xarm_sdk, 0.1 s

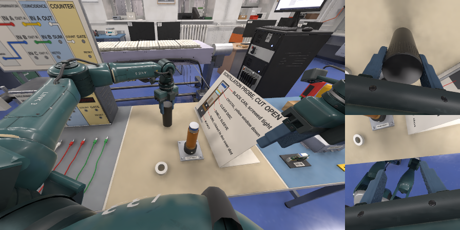R 342 -154 270, 5 28 -96, 44 -87 -23, 60. L 550 200 128, -1 0 -100, 85 -52 -1, 54. Base. Head 18 41. Camera 110 26 499, 72 23 -66, 31 -95 0
right.set_servo_cartesian([341.9, -154.5, 269.9, -166.4, -9.9, 24.8])
right.set_gripper_position(462)
left.set_servo_cartesian([549.7, 199.8, 128.0, -179.4, 0.2, 58.4])
left.set_gripper_position(415)
base.move(0.0, 0.0, 0.0)
head.move(18.1, 41.0)

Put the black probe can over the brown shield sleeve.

right.set_servo_cartesian([341.8, -154.5, 269.9, -166.4, -9.9, 24.8])
left.set_servo_cartesian([538.8, 184.7, 152.0, -179.8, -0.2, 77.9])
left.set_gripper_position(330)
